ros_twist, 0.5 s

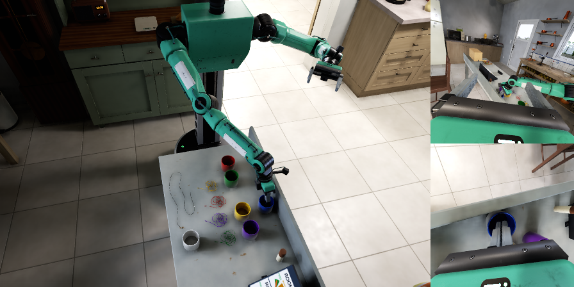R 814 68 75, 32 14 -94, 95 -5 32, 2. L 540 356 467, 79 -61 -7, -61 -79 3, 110. Camera 1403 -351 1228, -63 17 -76, 24 97 2

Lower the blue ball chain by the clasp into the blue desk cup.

right_twist: {linear: {x: -0.001, y: 0.001, z: -0.009}, angular: {x: 0.00, y: 0.00, z: 0.00}}
right_gripper: {position: 0.000}
left_twist: {linear: {x: 0.000, y: 0.000, z: 0.000}, angular: {x: 0.00, y: 0.00, z: 0.00}}
left_gripper: {position: 0.110}
